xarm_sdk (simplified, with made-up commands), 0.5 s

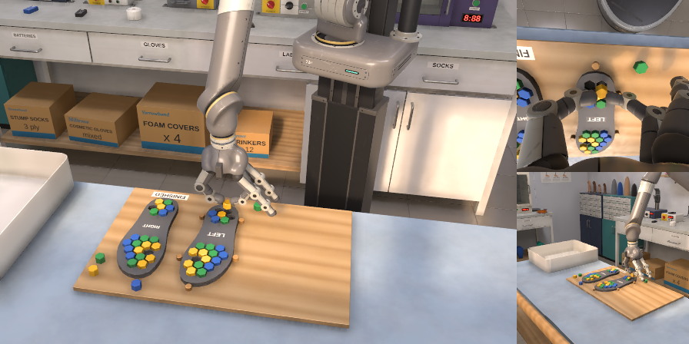R 524 -65 60, -2 4 -100, -37 93 4, 12, tips 0 -21 158, 30 116 164, 0 15 161, -30 116 164. Base. Camera 1385 535 862, -71 -42 -56, -52 86 1
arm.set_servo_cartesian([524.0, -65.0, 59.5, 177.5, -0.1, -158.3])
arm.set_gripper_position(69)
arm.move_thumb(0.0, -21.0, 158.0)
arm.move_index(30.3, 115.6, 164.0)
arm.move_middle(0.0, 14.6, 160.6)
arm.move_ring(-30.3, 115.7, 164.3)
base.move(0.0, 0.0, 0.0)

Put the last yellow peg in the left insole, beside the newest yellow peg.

arm.set_servo_cartesian([524.4, -65.1, 54.9, 177.7, 0.0, -158.1])
arm.set_gripper_position(0)
arm.move_thumb(0.0, -19.1, 157.1)
arm.move_index(30.3, 116.4, 163.8)
arm.move_middle(0.0, 11.8, 159.4)
arm.move_ring(-30.3, 116.3, 163.6)
base.move(0.1, 0.0, 0.0)
